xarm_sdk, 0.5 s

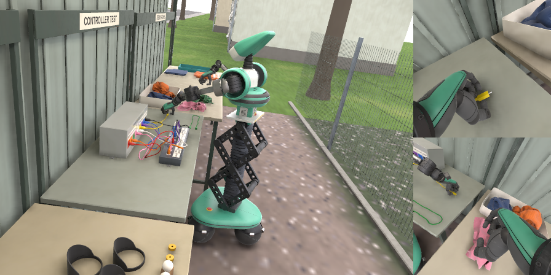R 487 -416 1035, -15 25 -96, 87 49 -1, 14, tips 17 26 106, 17 68 108, 7 43 74, -10 40 66, -21 39 59. L 611 -48 828, 9 -26 -96, -94 -33 0, 14, tips 17 -27 106, 17 -67 108, 7 -44 74, -9 -40 66, -21 -39 60. Base. Camera -600 2129 1646, 34 -87 -36, -90 -41 13
right.set_servo_cartesian([487.1, -415.6, 1035.0, -179.6, -17.2, 119.3])
right.set_gripper_position(127)
right.move_thumb(16.8, 26.3, 106.4)
right.move_index(17.1, 67.8, 107.7)
right.move_middle(6.6, 43.4, 73.8)
right.move_ring(-9.7, 40.4, 65.8)
right.move_little(-21.3, 38.8, 59.2)
left.set_servo_cartesian([611.5, -48.5, 828.5, 180.0, -16.0, -70.5])
left.set_gripper_position(123)
left.move_thumb(17.3, -26.5, 106.2)
left.move_index(17.3, -67.2, 107.6)
left.move_middle(6.6, -43.7, 74.4)
left.move_ring(-9.5, -40.3, 66.3)
left.move_little(-21.4, -38.7, 59.7)
base.move(0.0, 0.0, 0.0)

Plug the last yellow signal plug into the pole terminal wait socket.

right.set_servo_cartesian([487.1, -415.4, 1035.1, -179.6, -17.2, 119.3])
right.set_gripper_position(125)
right.move_thumb(16.9, 26.0, 106.3)
right.move_index(17.0, 68.1, 107.7)
right.move_middle(6.7, 43.4, 73.9)
right.move_ring(-9.5, 40.2, 65.2)
right.move_little(-21.1, 38.8, 58.5)
left.set_servo_cartesian([612.7, -48.4, 814.9, 180.1, -16.1, -70.5])
left.set_gripper_position(60)
left.move_thumb(17.3, -31.5, 106.2)
left.move_index(17.3, -62.2, 107.6)
left.move_middle(6.6, -43.7, 74.6)
left.move_ring(-9.5, -40.4, 65.8)
left.move_little(-21.2, -39.2, 59.5)
base.move(0.0, -0.2, 0.0)
